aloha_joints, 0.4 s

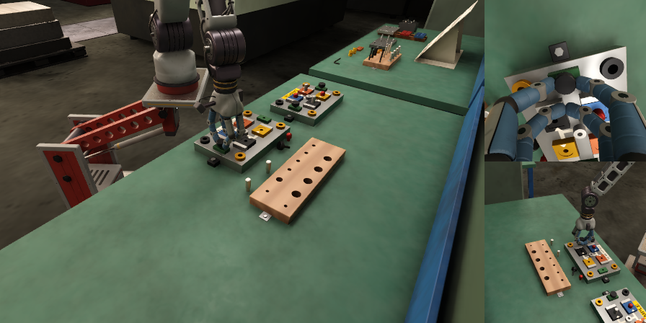R joints 61 26 123 0 32 168, 499 -393 60, 0 1 -100, -66 75 0, 22, tips 18 -19 146, 18 19 147, -18 6 142, -18 -6 142. Torso joints 414. Base. Camera 553 -1070 503, -1 79 -61, 100 3 2
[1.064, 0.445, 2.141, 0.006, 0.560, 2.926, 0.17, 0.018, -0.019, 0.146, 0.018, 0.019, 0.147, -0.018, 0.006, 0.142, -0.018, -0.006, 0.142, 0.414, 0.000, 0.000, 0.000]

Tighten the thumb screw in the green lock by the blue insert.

[1.070, 0.436, 2.159, 0.002, 0.552, 2.557, 0.18, 0.018, -0.020, 0.146, 0.018, 0.020, 0.147, -0.018, 0.007, 0.142, -0.018, -0.007, 0.142, 0.414, 0.000, 0.000, 0.000]
